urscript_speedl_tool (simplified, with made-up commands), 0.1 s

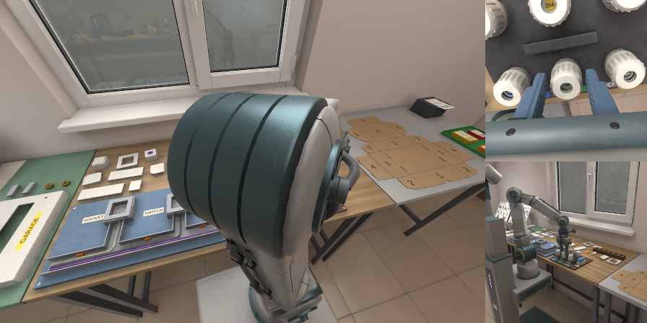R 202 483 333, 0 100 0, 99 0 16, 43. Base. Camera 550, 0 70 71, 100 0 0

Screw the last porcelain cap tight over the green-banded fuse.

speedl(in_tool([-0.002, 0.006, 0.002, -0.01, 0.00, -2.27]), a=5)
rq_move(156)
set_base([0.000, 0.000, 0.00])
